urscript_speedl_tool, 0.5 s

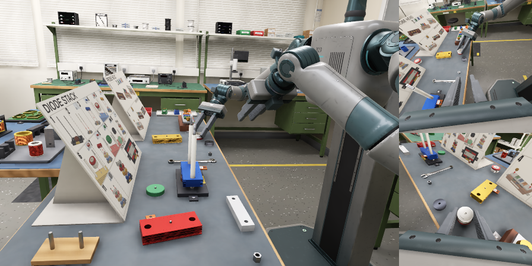R 7 340 1125, -46 67 -59, -79 0 62, 48. L 155 176 790, -26 64 72, 94 1 33, 29. Camera 365, 1 29 96, 100 -5 0

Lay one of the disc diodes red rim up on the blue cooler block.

speedl(in_tool([0.037, -0.002, -0.030, 0.03, -0.05, 0.07]), a=5) # right
rq_move(180) # right
speedl(in_tool([0.000, 0.000, 0.000, 0.00, 0.00, 0.00]), a=5) # left
rq_move(198) # left
